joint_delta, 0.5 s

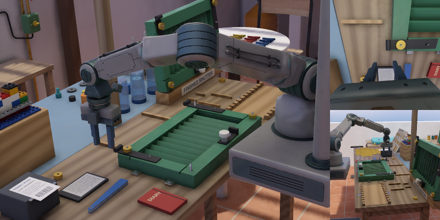R joints -74 62 -63 87 58 68 80, 519 354 873, 0 0 -100, -99 -17 0, 42. Torso joints 498. Base. Camera -571 1359 1608, 59 -70 -40, -78 -62 -6

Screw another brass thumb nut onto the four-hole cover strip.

R597525605299414524039500 B500500500
